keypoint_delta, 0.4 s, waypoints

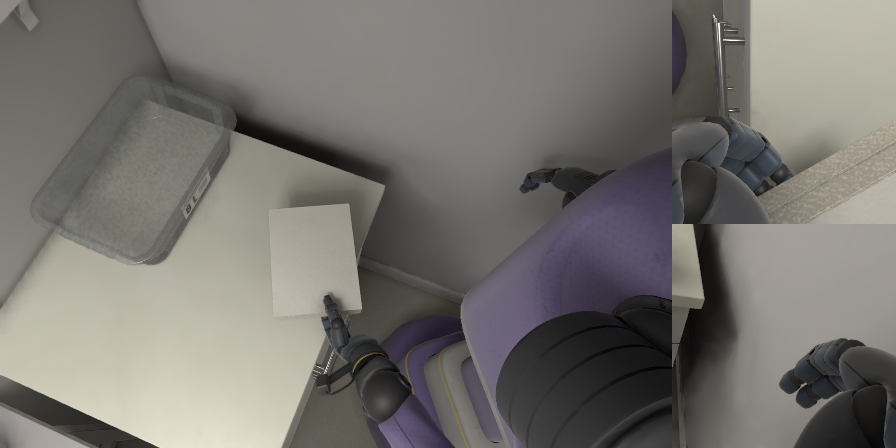R 388 731 333, -5 99 -14, -39 11 92, 83, tips 17 -11 104, 26 92 107, 7 92 107. L 7 805 172, -39 5 92, 0 -100 5, 28, tips 16 -18 106, 26 -61 106, 7 -61 106. Camera 1793, 2 92 38, 100 -2 0

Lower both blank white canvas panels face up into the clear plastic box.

R499500500 L409434550523512508523483510t502473492i500519493m500511497
